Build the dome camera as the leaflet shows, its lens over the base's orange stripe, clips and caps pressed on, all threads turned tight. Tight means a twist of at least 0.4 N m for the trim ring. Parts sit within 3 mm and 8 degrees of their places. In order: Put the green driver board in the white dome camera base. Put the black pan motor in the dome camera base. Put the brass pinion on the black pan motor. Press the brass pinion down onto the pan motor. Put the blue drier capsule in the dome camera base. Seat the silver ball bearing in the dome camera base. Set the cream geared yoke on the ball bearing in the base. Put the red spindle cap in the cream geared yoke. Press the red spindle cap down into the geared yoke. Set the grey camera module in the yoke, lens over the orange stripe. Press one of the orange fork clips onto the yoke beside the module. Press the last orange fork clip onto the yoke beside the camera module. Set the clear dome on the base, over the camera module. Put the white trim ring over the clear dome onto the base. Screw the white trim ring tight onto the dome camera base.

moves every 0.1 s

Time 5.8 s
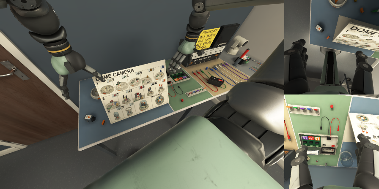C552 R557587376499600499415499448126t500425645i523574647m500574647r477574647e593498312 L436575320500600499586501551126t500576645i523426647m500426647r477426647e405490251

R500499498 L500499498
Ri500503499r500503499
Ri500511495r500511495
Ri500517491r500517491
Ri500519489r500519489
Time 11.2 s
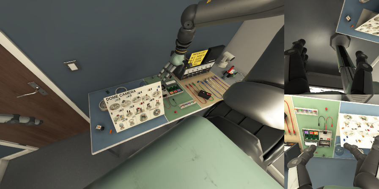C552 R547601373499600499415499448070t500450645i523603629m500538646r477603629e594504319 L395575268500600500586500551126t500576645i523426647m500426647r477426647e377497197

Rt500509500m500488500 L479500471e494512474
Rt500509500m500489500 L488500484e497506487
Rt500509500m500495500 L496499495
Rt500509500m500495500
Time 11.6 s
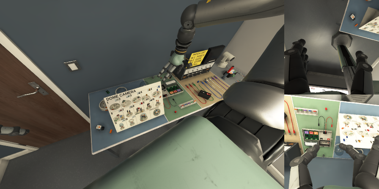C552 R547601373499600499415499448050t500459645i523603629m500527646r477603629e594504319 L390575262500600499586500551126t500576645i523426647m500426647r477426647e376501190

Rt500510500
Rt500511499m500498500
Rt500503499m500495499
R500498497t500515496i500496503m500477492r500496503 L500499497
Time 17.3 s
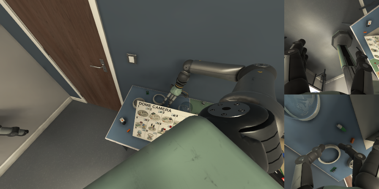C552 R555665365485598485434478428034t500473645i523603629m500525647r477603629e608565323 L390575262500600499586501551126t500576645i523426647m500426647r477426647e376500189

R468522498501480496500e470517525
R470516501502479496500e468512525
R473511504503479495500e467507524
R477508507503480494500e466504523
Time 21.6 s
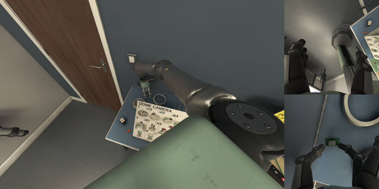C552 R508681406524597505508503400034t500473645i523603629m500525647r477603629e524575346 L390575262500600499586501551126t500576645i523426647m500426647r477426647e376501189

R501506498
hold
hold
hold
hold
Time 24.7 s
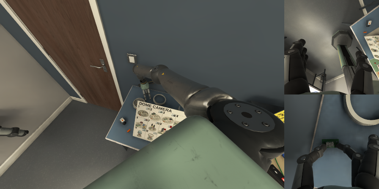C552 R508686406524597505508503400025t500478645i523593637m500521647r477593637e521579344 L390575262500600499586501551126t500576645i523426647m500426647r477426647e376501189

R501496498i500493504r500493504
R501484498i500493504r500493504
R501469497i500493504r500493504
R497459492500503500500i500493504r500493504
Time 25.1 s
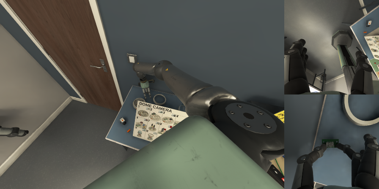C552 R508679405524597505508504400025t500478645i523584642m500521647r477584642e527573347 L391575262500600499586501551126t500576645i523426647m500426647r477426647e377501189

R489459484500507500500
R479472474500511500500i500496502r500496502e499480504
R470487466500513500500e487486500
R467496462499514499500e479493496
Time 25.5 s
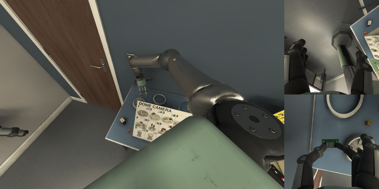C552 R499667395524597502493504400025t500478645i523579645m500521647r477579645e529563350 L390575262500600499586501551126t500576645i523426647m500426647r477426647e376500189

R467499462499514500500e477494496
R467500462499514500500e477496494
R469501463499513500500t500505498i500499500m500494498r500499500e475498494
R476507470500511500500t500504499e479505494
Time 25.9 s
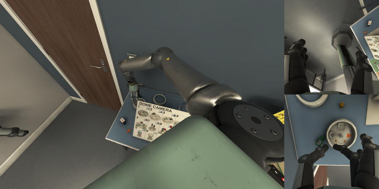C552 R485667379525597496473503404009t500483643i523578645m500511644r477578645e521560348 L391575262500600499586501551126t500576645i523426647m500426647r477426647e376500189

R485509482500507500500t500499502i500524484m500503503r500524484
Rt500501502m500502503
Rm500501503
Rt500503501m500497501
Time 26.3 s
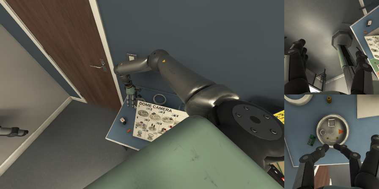C552 R481670374525597494467503406010t500485645i523600632m500512646r477600631e518562347 L390575262500600499586501551126t500576645i523426647m500426647r477426647e377500189

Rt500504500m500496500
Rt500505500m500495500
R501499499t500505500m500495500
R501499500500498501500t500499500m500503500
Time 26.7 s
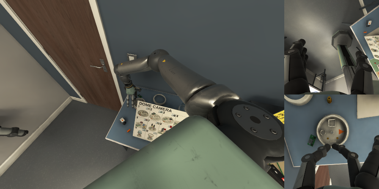C552 R481670374525597494467503406002t500488645i523602629m500508647r477602629e518562347 L390575262500600499586501551126t500576645i523426647m500426647r477426647e376500189

R503500507501485506500t500494500m500508500
R506501514501472512500t500490500m500512500
R507501517500466515500t500488500m500513500
R507501518499465515500t500489500m500511500
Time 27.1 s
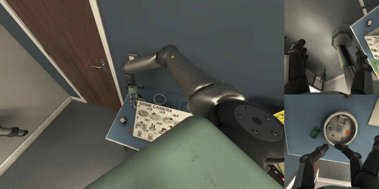C552 R482670380511599501502501400017t500482645i523602629m500517647r477602629e530558350 L391575262500600499586501551126t500576645i523426647m500426647r477426647e377501189

R506502519497465514500t500492500
R505502519495466514500
R504505516494469512500m500502500e510510501
R503508513494475509500
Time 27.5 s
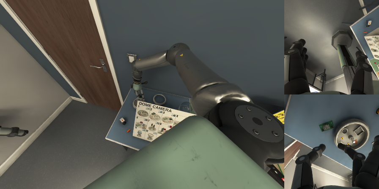C552 R483671387493600497545500411031t500475645i523602629m500524647r477602629e539558352 L390575262500600499586501551126t500576645i523426647m500426647r477426647e376500189

R502506507497486505500
R501501502499495502500
hold
hold
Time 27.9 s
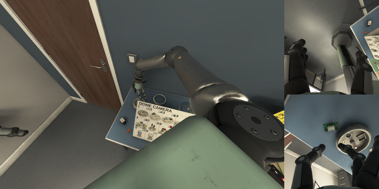C552 R484673390487599490561500421033t500474645i523602629m500525647r477602629e538560351 L390575262500600499586501551126t500576645i523426647m500426647r477426647e376500189

R509505503
R516512508500499500500e500515498
R516519509e497520496
R512522506500499500500
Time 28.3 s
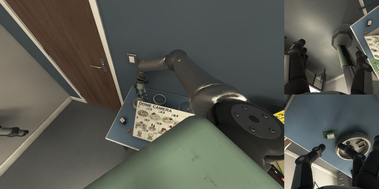C552 R488679393487599490561500421033t500474645i523602629m500525647r477602629e539565351 L390575262500600499586501551126t500576645i523426647m500426647r477426647e376501189

R506518502
R502512499
R501505498501500500500
R501501499
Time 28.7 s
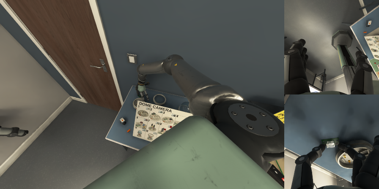C552 R490685393488599490562500421033t500474645i523602629m500525647r477602629e537570350 L390575262500600499586501551126t500576645i523426647m500426647r477426647e376500189

hold
hold
hold
hold
R500499499
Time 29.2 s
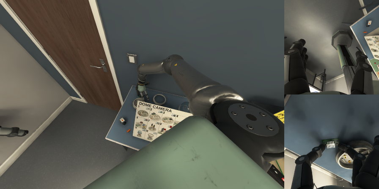C552 R490685394488599490562500421033t500474645i523602629m500525647r477602629e537570350 L390575262500600499586501551126t500576645i523426647m500426647r477426647e376500189

hold
R500499499
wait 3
R501499499t500504500m500496500
R502499500500499500500t500505500m500495500
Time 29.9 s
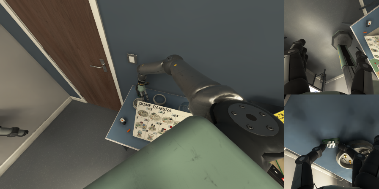C552 R490685394488599490562500422030t500475645i523602629m500523647r477602629e536570350 L390575262500600499586501551126t500576645i523426647m500426647r477426647e376500189

Rt500505500m500495500
Rt500505500m500495500
Rt500505500m500495500
Rt500505500m500495500
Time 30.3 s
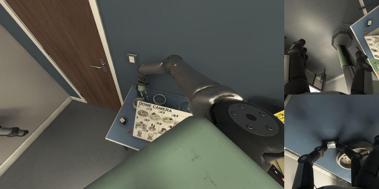C552 R490685394488599490563500422020t500480645i523602629m500518647r477602629e536570350 L390575262500600499586501551126t500576645i523426647m500426647r477426647e376500189

Rt500505500m500495500
Rt500501499m500498499
Rt500504498i500498502m500493497r500498502
Rt500506497i500494505m500490495r500494505
hold
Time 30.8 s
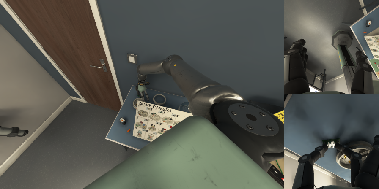C552 R490685394488599490563500422016t500482645i523601631m500516646r477601631e536570350 L390575262500600499586501551126t500576645i523426647m500426647r477426647e376500189

Ri500494505m500491497r500494505
Rt500506498i500494505r500494505
Ri500493505r500493505
Ri500493505r500493505
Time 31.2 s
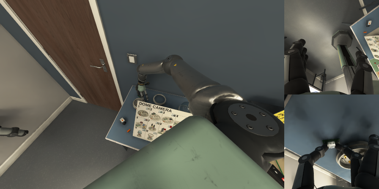C552 R490685394488599490563500422016t500482644i523593637m500516646r477593637e536570350 L390575262500600499586501551126t500576645i523426647m500426647r477426647e376500189

R501496499i500493504r500493504
R501482499i500493504r500493504
R501467499500502500500i500493504r500493504
R502457502500514500500i500493504r500493504
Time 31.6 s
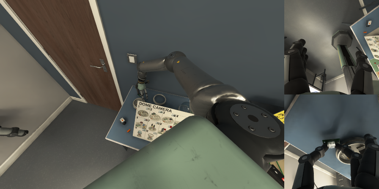C552 R490678394488599491562500421016t500482644i523585642m500516646r477585642e540565351 L390575262500600499586501551126t500576645i523426647m500426647r477426647e376500189

R501458501500527501500
R496473486500536501500
R490491467500541500500
R486500458500544500500
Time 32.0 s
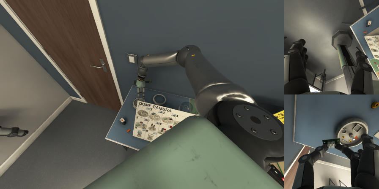C552 R487666388484599498516501401016t500482644i523580644m500516646r477580644e553560351 L390575262500600499586501551126t500576645i523426647m500426647r477426647e376501189

R486504457501543501500e513510498
R489511466501535501500
R492517477500524500500
R497513488499513500500
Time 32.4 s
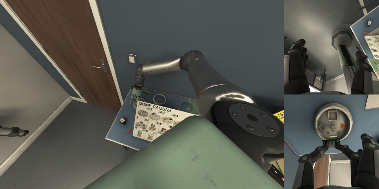C552 R483671374486599507464502407016t500482644i523580644m500516646r477580644e557565351 L390575262500600499586501551126t500576645i523426647m500426647r477426647e376501189

R499504496
hold
hold
R500508500497500492500
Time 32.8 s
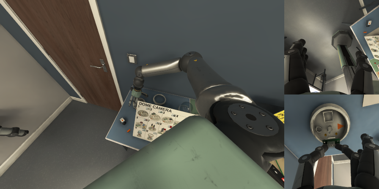C552 R482672373486599507461501408016t500482644i523580644m500516646r477580644e556566350 L390575262500600499586501551126t500576645i523426647m500426647r477426647e376501189

R499516501494500486500
R498516500495500489500
R500512500
R501506499
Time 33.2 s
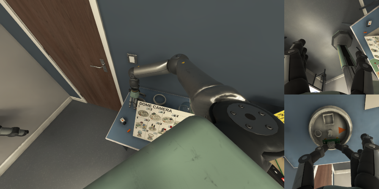C552 R483679374500600501461501408016t500482644i523580644m500516646r477580644e543569350 L391575262500600499586501551126t500576645i523426647m500426647r477426647e377500189

hold
hold
hold
hold
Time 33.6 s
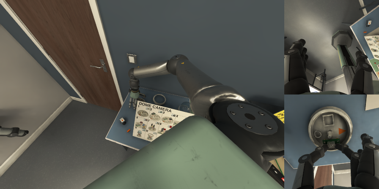C552 R482679374500600501461501408016t500482644i523580644m500516646r477580644e542570350 L390575262500600499586501551126t500576645i523426647m500426647r477426647e376501189

hold
hold
R501499500
R501499500
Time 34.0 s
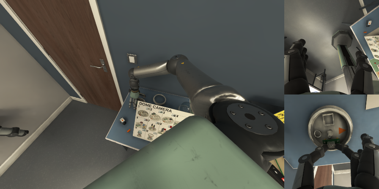C552 R482679374500600501461501408016t500482644i523580644m500516646r477580644e542570350 L390575262500600499586501551126t500576645i523426647m500426647r477426647e376501189

hold
hold
hold
R500501499
R500503498500500499500
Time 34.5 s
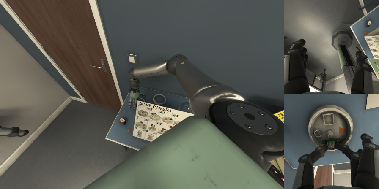C552 R482680374500600501461501408016t500482644i523580644m500516646r477580644e542570350 L390575262500600499586501551126t500576645i523426647m500426647r477426647e376501189

R501504498
R501504499
R501504500
R501504499
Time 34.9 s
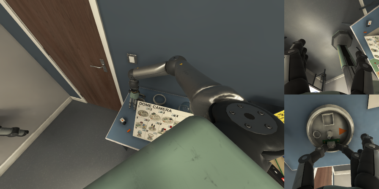C552 R482681374501600501461501408016t500482644i523580644m500516646r477580644e541571350 L390575262500600499586501551126t500576645i523426647m500426647r477426647e376501189

R501499499
R502498499
hold
hold
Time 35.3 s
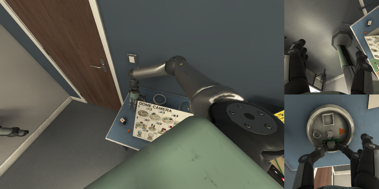C552 R482681374501600501461501408016t500482644i523580644m500516646r477580644e541571350 L390575262500600499586501551126t500576645i523426647m500426647r477426647e376501189

hold
hold
R501498499
R501497500
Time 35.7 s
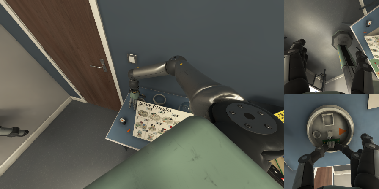C552 R482681374501600501461501408016t500482644i523580644m500516646r477580644e541571350 L390575262500600499586501551126t500576645i523426647m500426647r477426647e376501189

R501498500
R500501500
R500503499
R501504499
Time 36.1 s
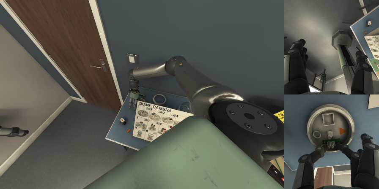C552 R482682374501600501461501408016t500482644i523580644m500516646r477580644e540571350 L390575262500600499586501551126t500576645i523426647m500426647r477426647e376501189

R501504499
R501504499
R501499499
hold
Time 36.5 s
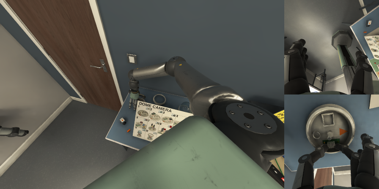C552 R482682374501600501461501408015t500482644i523580644m500516646r477580644e540572350 L390575262500600499586501551126t500576645i523426647m500426647r477426647e376501189

hold
hold
hold
hold
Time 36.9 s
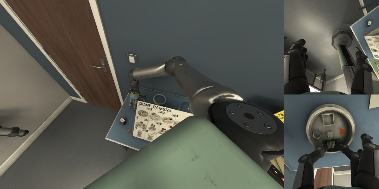C552 R482682374501600501461501408016t500482644i523580644m500516646r477580644e540572350 L390575262500600499586501551126t500576645i523426647m500426647r477426647e376501189

Rt500505499m500493498
Rt500502499m500498499
Rt500499500m500501500
hold
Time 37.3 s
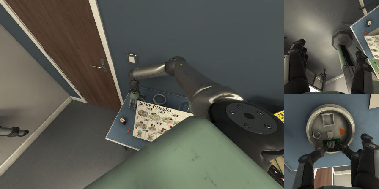C552 R482682374501600501461501408017t500482645i523580644m500516646r477580644e540572350 L390575262500600499586501551126t500576645i523426647m500426647r477426647e376501189

Rt500499500m500501500
Rt500499500m500501500
Rt500497500m500503500
Rt500493500i500507496m500507500r500507496
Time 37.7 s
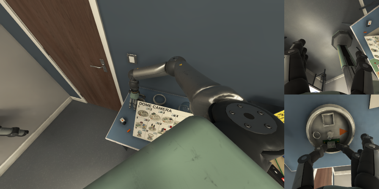C552 R482682374501600501461501408020t500480645i523580644m500518646r477580644e540572350 L390575262500600499586501551126t500576645i523426647m500426647r477426647e376501189

Rt500494500i500513492r500513492
Ri500517489r500517489
Ri500513491r500513491
Ri500511492r500511492
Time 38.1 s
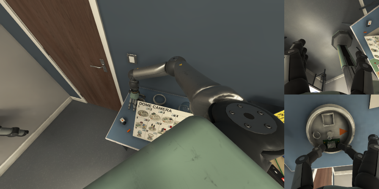C552 R482682374501600501461501408031t500475645i523595635m500524646r477595635e540572350 L390575262500600499586501551126t500576645i523426647m500426647r477426647e376501189

hold
R501498499i500505496m500501501r500505496
R501496499
R501491499
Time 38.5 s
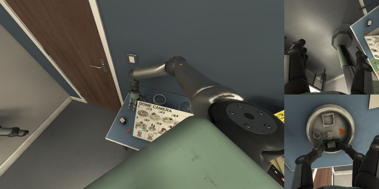C552 R482682374501600501461501408033t500474645i523602630m500525647r477602630e541571350 L390575262500600499586501551126t500576645i523426647m500426647r477426647e376501189

R501485499
R501475500
R504467500
R519468503
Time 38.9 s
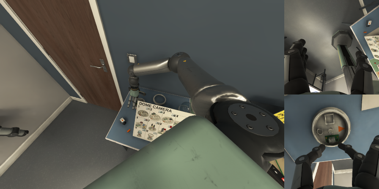C552 R483672374501600501461501408033t500474645i523602630m500525647r477602630e544566351 L390575262500600499586501551126t500576645i523426647m500426647r477426647e376501189

R535475506
R546485508
R551494509499500500500
R552498509
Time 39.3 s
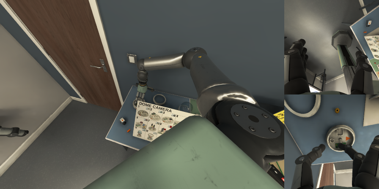C552 R498665377501600501461501408033t500474645i523602629m500525647r477602629e561561350 L390575262500600499586501551126t500576645i523426647m500426647r477426647e376501189

R550499509e535494492
R543499507e529494492
R534499505e522497493
R519499502e511499496
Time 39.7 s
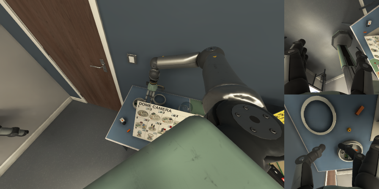C552 R519665381500600501461501408033t500474645i523602629m500525647r477602629e575559346 L390575262500600499586501551126t500576645i523426647m500426647r477426647e376501189

hold
R500499500
hold
B500500499
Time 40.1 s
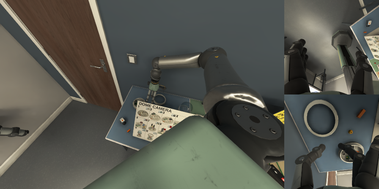C552 R521665382501600500461501408033t500474645i523602629m500525647r477602629e576559346 L390575262500600499586501551126t500576645i523426647m500426647r477426647e376501189

B502502490
B505505474
B508509457
B511511444
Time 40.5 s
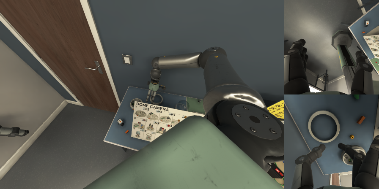C552 R520665382501600501461501408033t500474645i523602629m500525647r477602629e575559347 L390575262500600499586501551126t500576645i523426647m500426647r477426647e375501190

B513512439
B512512439
B510511446
B508509458
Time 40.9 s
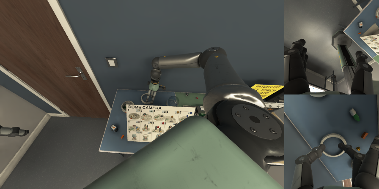C552 R521665382501600500461501408033t500474645i523602629m500525647r477602629e576559346 L390575262500600499586501551126t500576645i523426647m500426647r477426647e377501189

B505505475
hold
hold
hold
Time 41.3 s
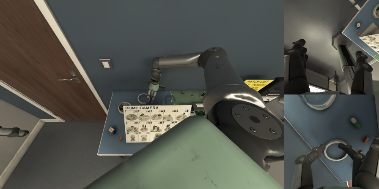C552 R521665382501600501461501408033t500474645i523602629m500525647r477602629e576559346 L390575261500600499586501551126t500576645i523426647m500426647r477426647e376501189

hold
R500500499
hold
hold
